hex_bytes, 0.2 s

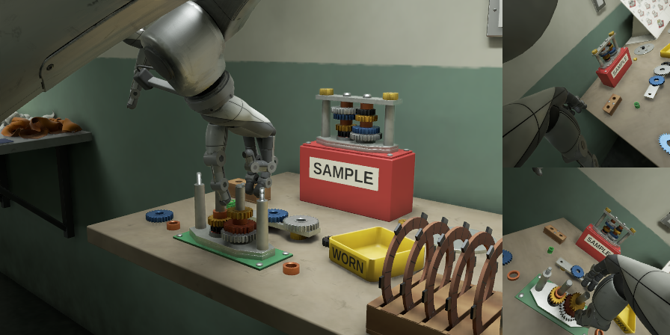R -20 211 769, 0 100 0, 70 0 72, 43, tips 14 21 134, 25 80 135, 7 81 135, -11 44 71. L -166 114 1059, 0 100 0, -92 0 -39, 104, tips 9 10 133, 25 -112 135, 6 -113 135, -11 -113 131. Camera 303, 0 23 97, 100 1 0

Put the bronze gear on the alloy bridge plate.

80380A8DA8008008009A58018138008007F38008007E68008008008007FF7FC803800800800000800800800800800800800800800800800800
